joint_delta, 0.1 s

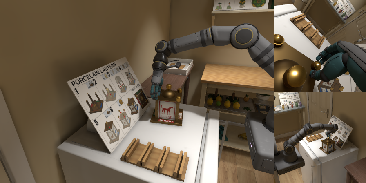R joints 14 44 14 65 28 75 -99, 558 55 132, 0 0 -100, 4 100 0, 28, tips 13 19 104, 17 59 106, 4 59 106. Torso joints 542. Base. Camera 343 727 459, 39 -83 -40, -91 -41 -3

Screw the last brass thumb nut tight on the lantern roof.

R500498500504501495503492t500505500i500494499m500494499 B500500500
